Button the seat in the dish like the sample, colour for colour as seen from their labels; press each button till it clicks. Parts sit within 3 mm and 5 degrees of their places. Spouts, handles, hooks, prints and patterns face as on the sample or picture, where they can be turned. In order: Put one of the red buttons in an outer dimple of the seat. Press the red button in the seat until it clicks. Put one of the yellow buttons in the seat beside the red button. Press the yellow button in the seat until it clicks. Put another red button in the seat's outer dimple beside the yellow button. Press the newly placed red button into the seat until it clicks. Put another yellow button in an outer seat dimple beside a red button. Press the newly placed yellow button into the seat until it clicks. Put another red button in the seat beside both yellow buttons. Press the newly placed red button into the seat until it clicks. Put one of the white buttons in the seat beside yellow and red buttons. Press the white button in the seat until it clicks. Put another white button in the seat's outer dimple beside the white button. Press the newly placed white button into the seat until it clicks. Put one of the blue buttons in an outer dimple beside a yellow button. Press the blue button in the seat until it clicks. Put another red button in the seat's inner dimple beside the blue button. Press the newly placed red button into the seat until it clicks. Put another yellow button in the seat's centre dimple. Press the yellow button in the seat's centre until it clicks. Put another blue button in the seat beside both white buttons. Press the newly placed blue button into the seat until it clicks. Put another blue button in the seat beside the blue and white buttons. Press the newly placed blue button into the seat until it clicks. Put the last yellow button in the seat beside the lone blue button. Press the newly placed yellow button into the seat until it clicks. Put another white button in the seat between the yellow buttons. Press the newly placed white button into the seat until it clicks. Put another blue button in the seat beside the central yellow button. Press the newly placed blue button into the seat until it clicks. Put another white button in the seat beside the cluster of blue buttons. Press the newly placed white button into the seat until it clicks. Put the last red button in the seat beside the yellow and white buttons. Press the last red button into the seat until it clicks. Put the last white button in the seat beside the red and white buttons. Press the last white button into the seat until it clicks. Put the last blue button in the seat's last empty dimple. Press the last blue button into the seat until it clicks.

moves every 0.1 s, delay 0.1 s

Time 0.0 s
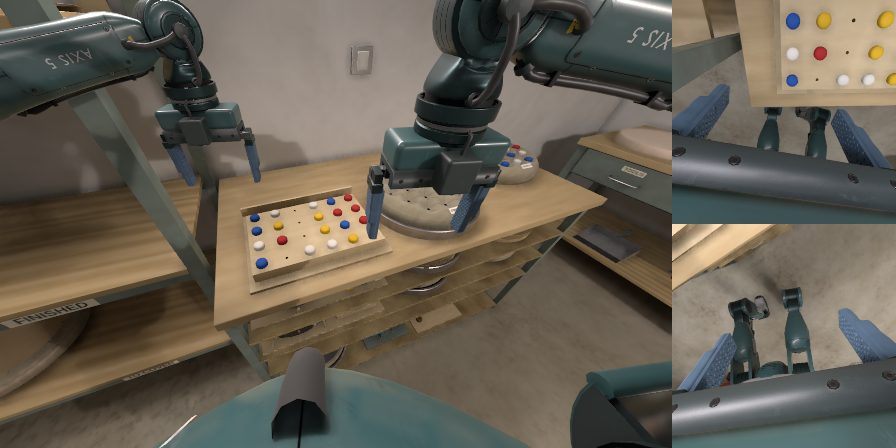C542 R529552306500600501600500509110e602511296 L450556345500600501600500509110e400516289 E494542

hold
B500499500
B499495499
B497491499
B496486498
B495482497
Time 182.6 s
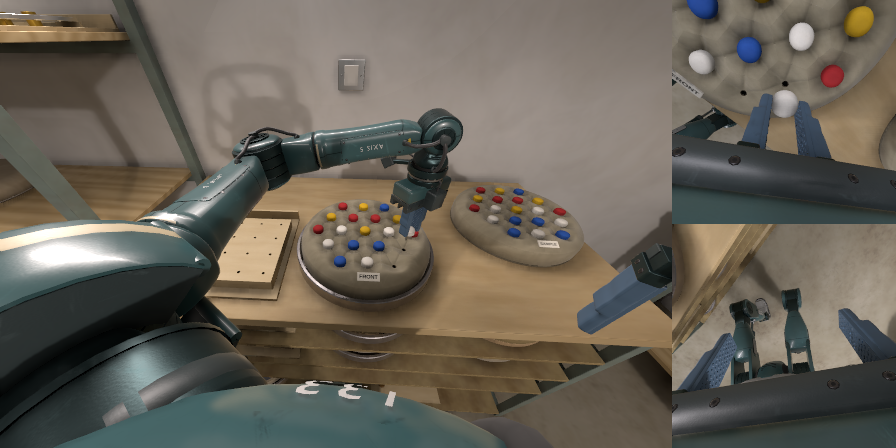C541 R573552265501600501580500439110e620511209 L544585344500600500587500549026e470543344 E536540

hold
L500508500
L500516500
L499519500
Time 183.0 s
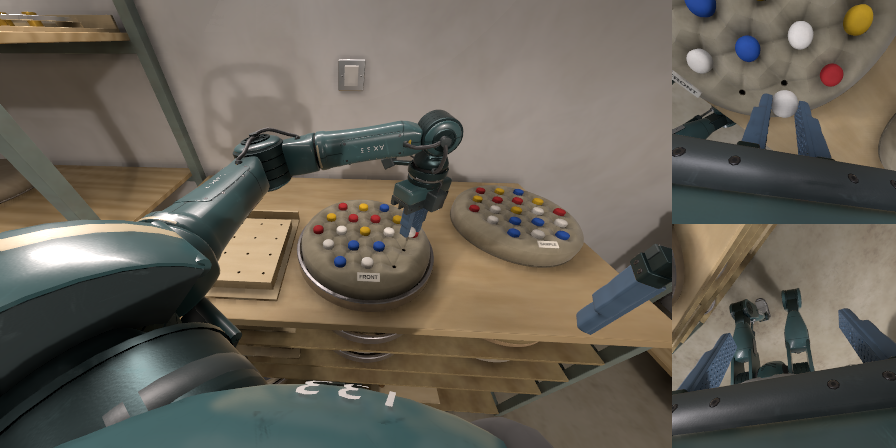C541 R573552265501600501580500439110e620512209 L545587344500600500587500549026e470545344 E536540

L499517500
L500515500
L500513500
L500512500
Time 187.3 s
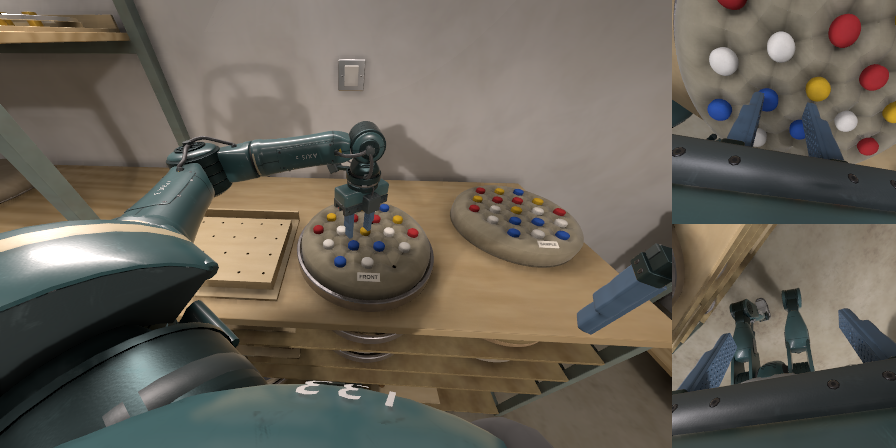C541 R573552265501600501580500439110e620512209 L513592352500600500587500549042e442546343 E536540

L446501513
L445501513
L446501513
L447500513
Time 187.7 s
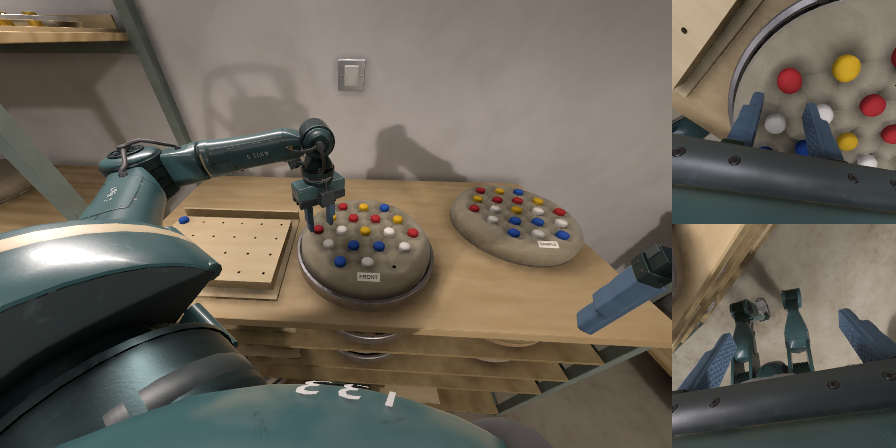C541 R573552265501600501580500439110e620512209 L488592359500600500587500549042e417544333 E536540

L446500513
L446500513500500500500
L446501513
L446501513
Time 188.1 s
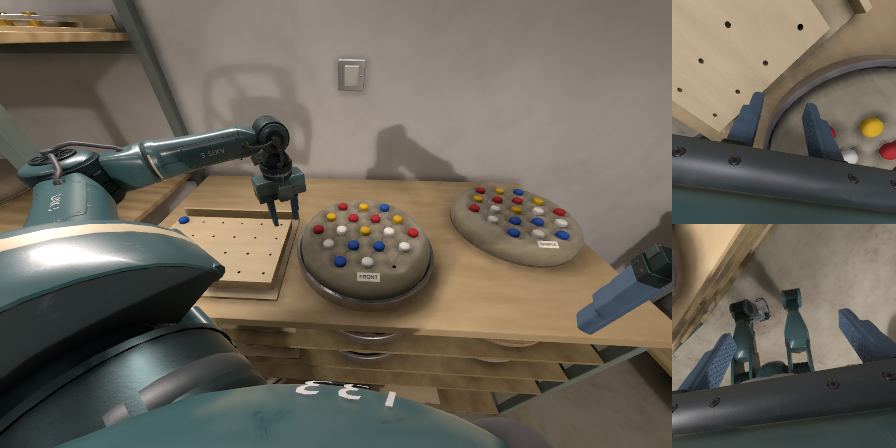C541 R573552265500600501580500439110e620512209 L465592365500600500587500549042e402541322 E536540

L446501512
L447501512
L446500513
L446500513
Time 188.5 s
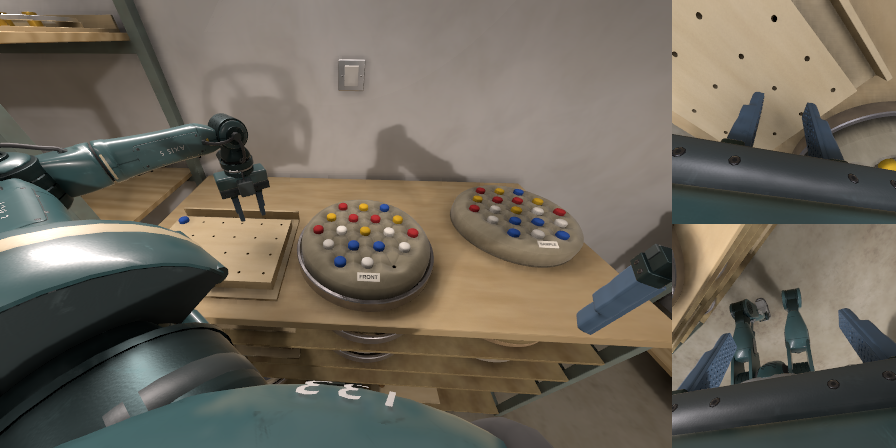C541 R573552265501600501580500439110e620512209 L442592370500600500587500549042e394538312 E536540

L446501513e489499485
L446501513
L447500513500500500500
L446501512
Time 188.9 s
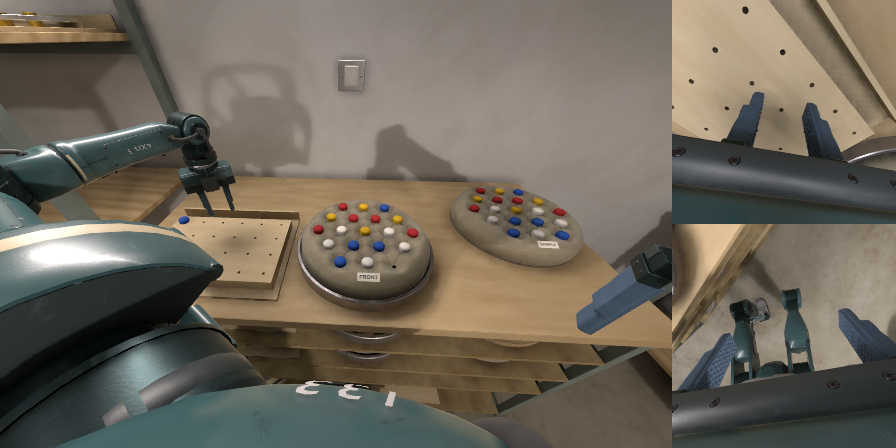C541 R573552265501600501580500439110e620512209 L419593376500600500587500549042e391537307 E536540

L447501512
L447503513
L449508513
L454516512
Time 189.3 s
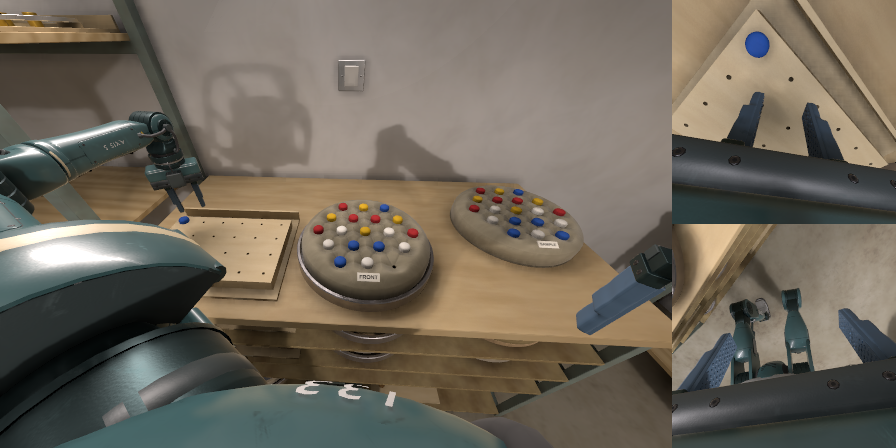C541 R573552265501600501580500439110e620512209 L396594382501600500587500549042e391537307 E536540

L469523508
L485525504
L497517501
hold
